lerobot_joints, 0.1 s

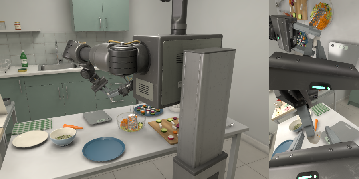R joints 75 23 -112 89 7 -6 -98, 609 49 226, 40 84 -37, 89 -45 -7, 68. L joints 92 13 -120 60 -40 49 129, 606 58 233, -26 -57 -78, 33 70 -63, 13. Torso joints 824. Base. Camera -589 644 665, 80 -53 -29, -55 -83 -1
{"right_j1.pos": 74.7, "right_j2.pos": 22.7, "right_j3.pos": -111.6, "right_j4.pos": 89.1, "right_j5.pos": 6.7, "right_j6.pos": -5.9, "right_j7.pos": -98.0, "right_grip.pos": 62, "left_j1.pos": 92.2, "left_j2.pos": 12.5, "left_j3.pos": -119.7, "left_j4.pos": 60.0, "left_j5.pos": -40.2, "left_j6.pos": 49.1, "left_j7.pos": 129.4, "left_grip.pos": 12, "t1.pos": 823.6, "forward.pos": 0.0, "left.pos": 0.0, "turn_left.pos": 0.0}

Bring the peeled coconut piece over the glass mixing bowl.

{"right_j1.pos": 75.0, "right_j2.pos": 23.4, "right_j3.pos": -111.7, "right_j4.pos": 89.9, "right_j5.pos": 6.6, "right_j6.pos": -5.8, "right_j7.pos": -97.9, "right_grip.pos": 64, "left_j1.pos": 92.2, "left_j2.pos": 12.6, "left_j3.pos": -119.7, "left_j4.pos": 60.0, "left_j5.pos": -40.2, "left_j6.pos": 49.1, "left_j7.pos": 129.5, "left_grip.pos": 0, "t1.pos": 823.6, "forward.pos": 0.0, "left.pos": 0.0, "turn_left.pos": 0.0}
